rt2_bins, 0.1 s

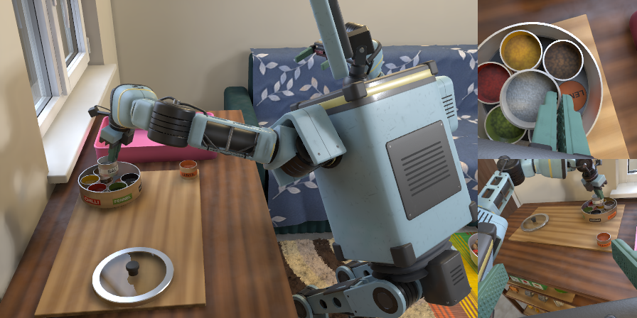R 365 -60 1196, 1 95 -30, 100 -3 -6, 110. L 587 547 949, 31 15 -94, 48 -88 1, 4. Base. Camera -639 995 1625, 70 -53 -48, -60 -80 1

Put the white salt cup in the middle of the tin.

0 128 128 128 128 128 128 0 128 128 128 128 128 128 255 128 128 128
